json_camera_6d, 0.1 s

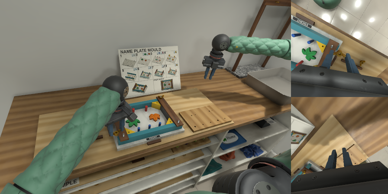R 377 -121 988, -9 79 60, 99 15 -5, 19. L -120 137 673, -9 80 60, -80 30 -52, 38. Camera 647, 9 -79 -60
{"right": {"position": [0.377, -0.121, 0.988], "rotation": [0.132, -0.591, 0.796, 0.987, 0.154, -0.050], "gripper": 0.019}, "left": {"position": [-0.120, 0.137, 0.673], "rotation": [0.596, 0.525, -0.608, -0.798, 0.300, -0.522], "gripper": 0.038}}

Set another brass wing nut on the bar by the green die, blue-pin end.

{"right": {"position": [0.377, -0.121, 0.988], "rotation": [0.132, -0.591, 0.796, 0.987, 0.153, -0.049], "gripper": 0.019}, "left": {"position": [-0.095, 0.134, 0.682], "rotation": [0.679, 0.487, -0.549, -0.729, 0.365, -0.579], "gripper": 0.028}}
